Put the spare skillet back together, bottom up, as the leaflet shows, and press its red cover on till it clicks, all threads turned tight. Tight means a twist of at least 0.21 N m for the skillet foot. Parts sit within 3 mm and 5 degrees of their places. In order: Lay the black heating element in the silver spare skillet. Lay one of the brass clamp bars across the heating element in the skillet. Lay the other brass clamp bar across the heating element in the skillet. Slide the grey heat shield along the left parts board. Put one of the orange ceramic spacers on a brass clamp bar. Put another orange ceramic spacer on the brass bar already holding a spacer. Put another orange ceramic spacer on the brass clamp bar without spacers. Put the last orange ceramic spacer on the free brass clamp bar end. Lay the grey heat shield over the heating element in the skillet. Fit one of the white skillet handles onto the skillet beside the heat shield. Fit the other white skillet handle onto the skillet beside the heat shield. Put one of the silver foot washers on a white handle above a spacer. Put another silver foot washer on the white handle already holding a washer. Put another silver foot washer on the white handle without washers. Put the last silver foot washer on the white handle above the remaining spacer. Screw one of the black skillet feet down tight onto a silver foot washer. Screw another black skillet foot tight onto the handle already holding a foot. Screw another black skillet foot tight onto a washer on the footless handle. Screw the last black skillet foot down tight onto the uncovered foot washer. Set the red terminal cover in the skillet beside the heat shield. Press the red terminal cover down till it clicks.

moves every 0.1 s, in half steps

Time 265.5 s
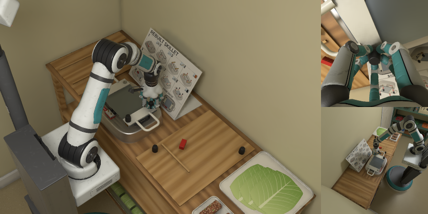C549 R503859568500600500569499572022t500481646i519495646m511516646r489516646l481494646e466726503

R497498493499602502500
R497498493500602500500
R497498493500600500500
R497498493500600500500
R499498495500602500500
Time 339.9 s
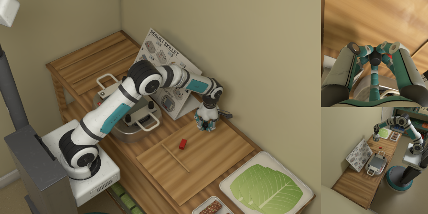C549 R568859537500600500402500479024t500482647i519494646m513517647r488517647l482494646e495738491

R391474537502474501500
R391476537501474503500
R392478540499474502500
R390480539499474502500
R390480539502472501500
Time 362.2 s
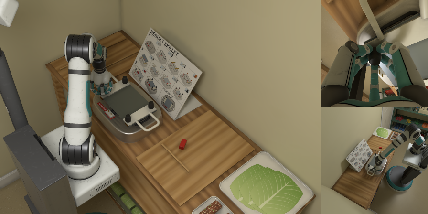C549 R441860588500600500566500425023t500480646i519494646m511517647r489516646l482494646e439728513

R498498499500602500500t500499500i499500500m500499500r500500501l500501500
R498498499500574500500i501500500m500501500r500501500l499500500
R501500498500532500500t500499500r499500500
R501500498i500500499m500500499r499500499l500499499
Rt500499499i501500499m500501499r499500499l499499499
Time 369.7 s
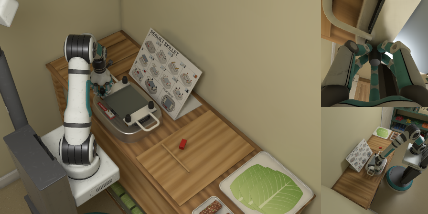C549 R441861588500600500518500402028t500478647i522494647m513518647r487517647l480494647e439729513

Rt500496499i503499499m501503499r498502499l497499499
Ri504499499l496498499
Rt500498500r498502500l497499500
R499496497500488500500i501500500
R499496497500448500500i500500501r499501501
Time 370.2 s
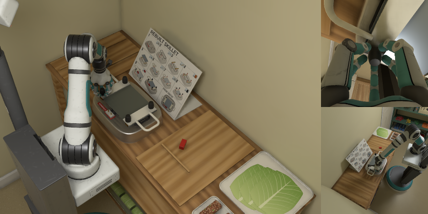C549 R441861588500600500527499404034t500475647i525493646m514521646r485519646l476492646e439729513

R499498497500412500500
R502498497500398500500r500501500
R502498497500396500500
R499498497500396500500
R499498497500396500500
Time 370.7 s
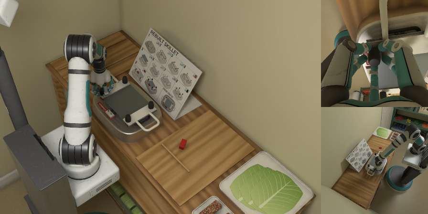C549 R441861588501600500595499469034t500475647i525493647m514521646r485520646l476492646e439729513

R499498497500396500500
R499498497499396502500
R499498497499396502500
R502498497500398500500
R500498496500398500500
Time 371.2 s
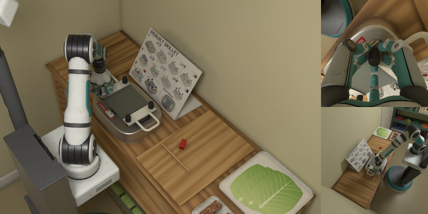C549 R441861588500600500578500563034t500475647i525493647m514521646r485520646l476492646e439729513

R499498497500396500500
R499498497500396500500
R499498497500396500500
R499496497500396500500
R499496497500396500500
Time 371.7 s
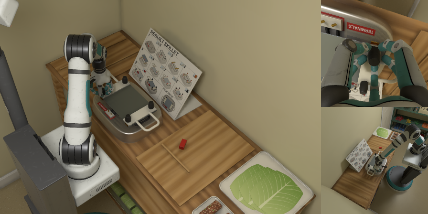C549 R441860588500600500489500599034t500475647i525493647m514521646r485520646l476492646e439728513

R499498497500396500500
R499498497500398500500
R499498497500398500500
R500498496500396500500
R502498497500396500500
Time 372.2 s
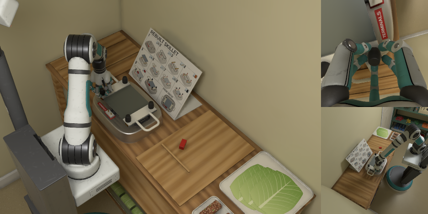C549 R441861588500600500411500545034t500475647i525493647m514521646r485520646l476492646e439728513

R501498498500396500500
R499498497500396500500t500502500i497500499m500499500r501499500l501500500
R499498497500396500500t500505500i494501499m498496500r503497500l504501500
R499498497500404500500t500505500i495501500
R499498497500442500500t500505500i496501500r503496500
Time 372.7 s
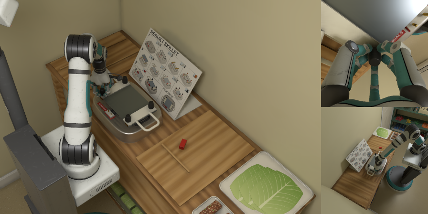C549 R441861588500600500410500456028t500479647i521493647m513518646r487518647l479493646e439729513

R499496497500480500500t500500499i501500500m497496500r503496500l504501500
Rt500499499m501500500r499500500l502501500
R499498497t500508496i490503495m495492496r506492495l508503496
R499498497501508498500t500515494i482506491m491487491r510487491l515506491
R499498497501544498500t500515493i481506490m489485490r511486490l516506490
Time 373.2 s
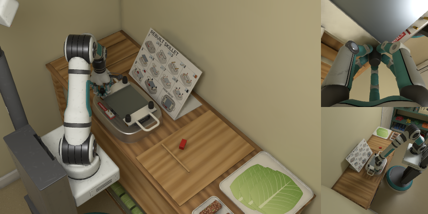C549 R441861588501600500409500459025t500480647i520494646m512517646r488517646l481494646e439729513

R499498497502582501500r510486490
R499498497502600501500t500515492i480506489m488484489r511483489l518505490
R499500497500604500500t500516491i478507487m486482487r512482487l520505488
R498500496500602500500t500518490i476508485m485481485r513480485l522506486
R498500496500602500500
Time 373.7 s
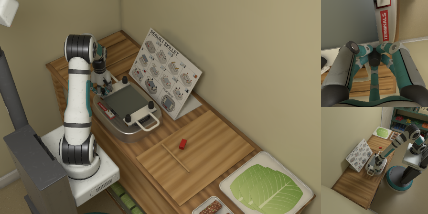C549 R441861588500600500409500541024t500480646i519494646m512516646r488516646l481494645e439729513

R499500497500604500500
R499500497500604500500r514481486
R499500497500602500500
R499500497502602501500
R498500496502602501500
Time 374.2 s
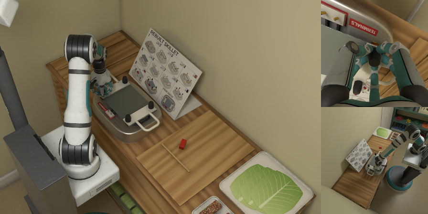C549 R441861588500600500494500600023t500481646i519494646m511516646r488516646l481494645e439729513

R498500496500602500500
R499500497500604500500
R498500499500604500500
R498500499500602500500
R498500499503602499500
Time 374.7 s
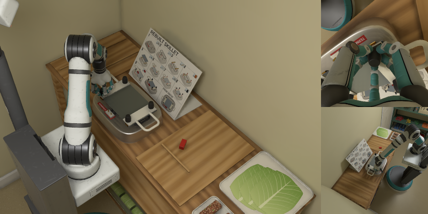C549 R441861588500600499580500560023t500481646i519494646m511516645r489516646l481494645e439729514

R498500499503602499500
R498500499502604501500
R498500499500604500500
R498500499500604500500
R498500499503604499500m484482486r512479486l523503487
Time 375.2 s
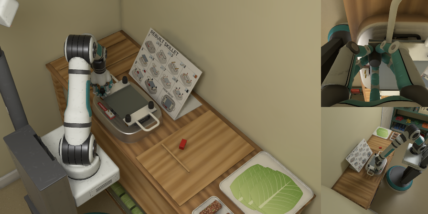C549 R441861588500600500594500467023t500481646i517491646m514514645r491518645l481498645e439729514

R500500500503596499500i478510486m482483485r511478486l523500487
R501498498500560500500i480514486m480485485r508477486l524497487
Ri480515486m479486485r507476486l524495487
Ri480517486m478487486r506476486l524494487
hold
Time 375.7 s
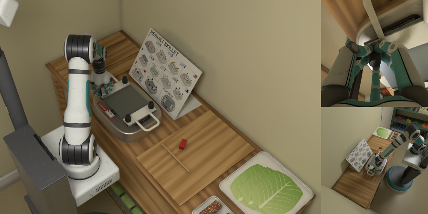C549 R441861588500600500577499436023t500481646i517490645m515514645r492518645l481498645e439729514

Rt500513493i483510490m486487490r508483490l519499490
Rt500505498i494504497m494496497r502493497l507499497
Rt500499500i500499500m501500500r501500500l500501500
Rr500501500l499500500
Ri501500500m500501500
Rt500500499r499500499l500499499
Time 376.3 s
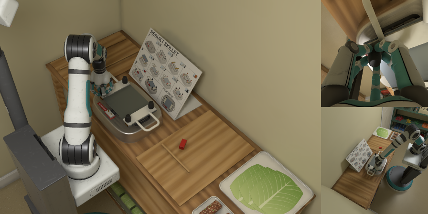C549 R441861588500600500577499436027t500479647i518489646m517515646r491520646l478499645e439729514

Rt500497499i503500499m501503499r498502499l498498499
R499498497t500492500i508500500m503507500r494505500l494495500
Rt500492500i509501500m502509500r492505500l492493501
Ri506501501m501506501r494502501l495494501
R499496497t500498500i503501501m499503501r497500501l499497501
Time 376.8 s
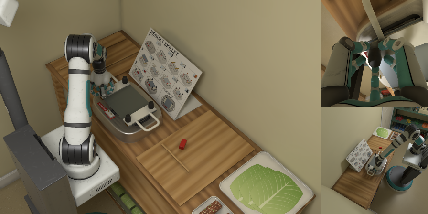C549 R441861588500600500577499436042t500471646i526490646m518522646r484525646l472492646e439729514

R499482497i501501501r499499501l501499501
R500462496t500497501i504500501m501503501r498502501l498499501
R504442493t500494500i507499500m503506500r496505500l494498500
R514430488t500491500i509498500m505508500r494507500l491497500
R549440469500498500500
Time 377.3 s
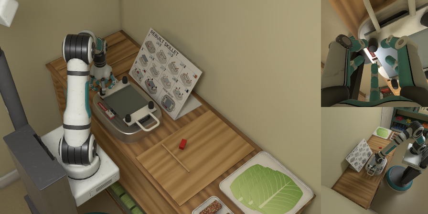C549 R443848587500600500577500436056t500464646i534489647m521529646r479529646l466489646e440724507

R583460447500494500500
R601480437500492500500
R605492435500492500500
R605502435500490500500
R605508435498490499500
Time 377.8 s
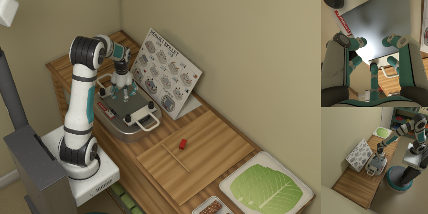C549 R472845569500600500582501442061t500461646i537488647m523531646r477531647l463488646e449717495

R605512435498490499500
R605514435501488498500
R601514437501488498500
R598516438498488499500
R597520439498490499500
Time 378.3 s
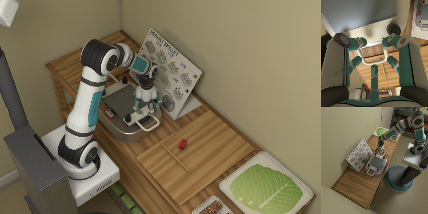C549 R497849554499600500587501451061t500461646i537488647m523531647r477531647l463488646e460717490

R596524441499490497500
R596528441499490497500
R597530439501490498500
R594532440500490500500
R591536442498492499500
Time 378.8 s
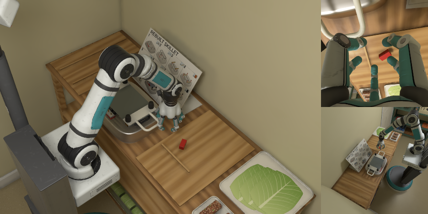C549 R527859536499600500592501460061t500461646i537488647m523531647r477531647l463488646e474721488

R586542447499494497500
R575546452501494498500
R554546465
R531542479499498497500
R513526489499498497500
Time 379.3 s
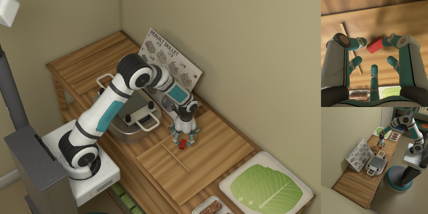C549 R542871526500600500593500464061t500461646i537488647m523531647r477531647l463488646e488730489

hold
hold
hold
hold
hold
R500518500
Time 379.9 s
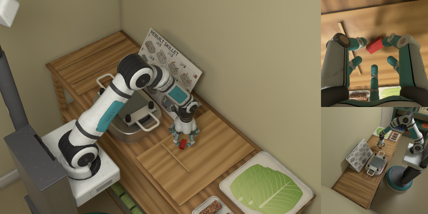C549 R542872526500600500593500464061t500461646i537488647m523531647r477531647l463488646e488731489

R502536501
R502536501
R502526501500498500500
R499520497
R499516497
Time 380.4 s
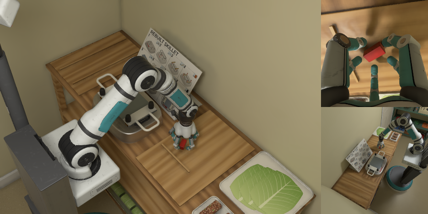C549 R543880527500600500594500465061t500461646i537488647m523531647r477531647l463488646e492736492

R499508497
hold
hold
Rt500503500i496501500m498497500r502497500l503501500
Rt500505500i495501500m497496500r503496500l505501500
hold
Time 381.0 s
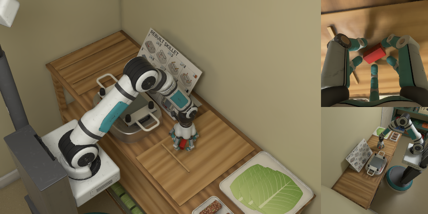C549 R543881527500600500594500465057t500464646i534489647m521529647r478529647l465489647e493737492

Rt500505500i495502500m497496500r503496500l505501500
Rt500505500i495502500m497496500r503496500l505502500
Rt500505500i495502500m497496500r503496500
Rt500505500i499500500m497496500r503496500l500500499
Rt500505500m497496500r503496500l500499499
